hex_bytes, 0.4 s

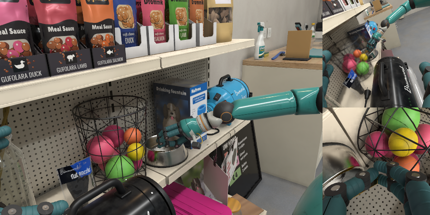R -20 380 758, -88 46 11, -46 -77 -45, 0, tips 0 -5 145, 12 4 145, -12 5 146. L -194 175 288, 53 18 83, 72 42 -55, 126, tips 0 75 145, 12 -74 147, -12 -74 147. Camera 479, -2 32 95, 100 5 0

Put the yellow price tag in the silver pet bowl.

8177BC81B800800800FFF800800800800800800800800800800800800800800800000800800800800800800800800800
